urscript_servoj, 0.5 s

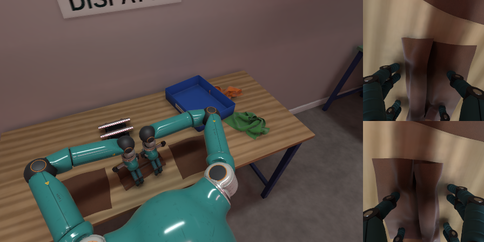R joints 99 58 -67 122 89 -92 -99, 411 -105 24, 2 0 -100, -100 -9 -2, 96, tips 0 -57 145, 12 56 147, -12 56 147. L joints 121 41 -87 111 -83 78 99, 406 -4 26, 2 1 -100, 100 9 2, 95, tips 0 57 146, 12 -55 147, -12 -55 147. Torso joints 410. Base. Camera -181 104 977, 58 -37 -72, -53 -85 1
servoj([1.7353, 1.0054, -1.1686, 2.1271, 1.5561, -1.5978, -1.7234]) # right
rq_move(61) # right
set_thumb([0.000, -0.057, 0.145]) # right
set_index([0.012, 0.056, 0.147]) # right
set_middle([-0.012, 0.056, 0.147]) # right
servoj([2.1050, 0.7212, -1.5230, 1.9291, -1.4431, 1.3541, 1.7280]) # left
rq_move(63) # left
set_thumb([0.000, 0.057, 0.146]) # left
set_index([0.012, -0.055, 0.147]) # left
set_middle([-0.012, -0.055, 0.147]) # left
set_torso([0.410])
set_base([0.000, 0.000, 0.0000])

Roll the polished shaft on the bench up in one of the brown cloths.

servoj([1.7391, 1.0073, -1.1690, 2.1321, 1.5307, -1.5953, -1.7195]) # right
rq_move(52) # right
set_thumb([0.000, -0.059, 0.145]) # right
set_index([0.012, 0.058, 0.147]) # right
set_middle([-0.012, 0.058, 0.147]) # right
servoj([2.1158, 0.7223, -1.5275, 1.9349, -1.4653, 1.3569, 1.7395]) # left
rq_move(54) # left
set_thumb([0.000, 0.059, 0.146]) # left
set_index([0.012, -0.058, 0.147]) # left
set_middle([-0.012, -0.058, 0.147]) # left
